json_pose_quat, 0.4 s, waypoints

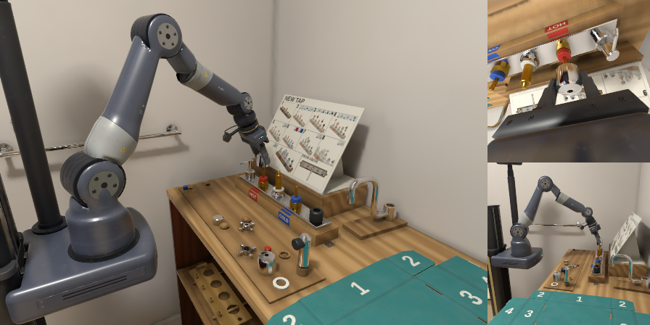R 611 139 158, 42 1 -91, -1 100 0, 46. Base. Camera 51 -730 510, 46 82 -34, 87 -49 -1
{"arm": {"position": [0.611, 0.139, 0.158], "rotation": [0.214, -0.005, 0.977, 0.002], "gripper": 0.046}, "base": [0.000, 0.000, 0.000]}

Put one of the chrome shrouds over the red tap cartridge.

{"arm": {"position": [0.613, 0.137, 0.123], "rotation": [0.216, -0.005, 0.976, 0.003], "gripper": 0.040}, "base": [0.000, 0.000, -0.001]}
